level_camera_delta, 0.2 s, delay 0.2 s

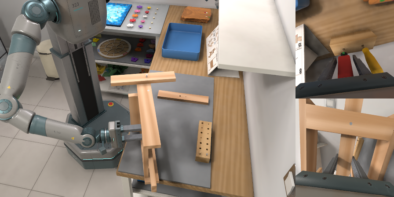R -4 869 668, 99 0 12, 0 100 0, 50. L 580 898 1720, 53 83 -18, 35 -1 94, 66. Base. Camera 1818, -1 71 71, 100 1 0

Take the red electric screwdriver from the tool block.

R500498500500500500490 L501502500500500500500 B500500500
